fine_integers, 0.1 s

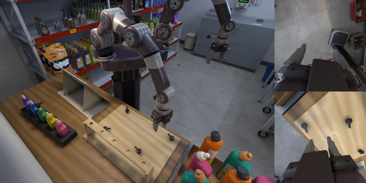R 474 -14 117, -1 -2 -100, 12 -99 1, 46. L 240 500 294, 0 0 -100, 0 -100 0, 94. Base. Camera 889 -309 762, -72 29 -64, 36 93 1
47407,-1404,11710,31214,1887,-183,4621,23950,49984,29434,31411,-2,-26,9400,0,0,0

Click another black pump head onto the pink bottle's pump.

50393,3648,9424,31245,3409,-35,4621,23931,49984,29430,31402,0,-12,9400,14,7,0
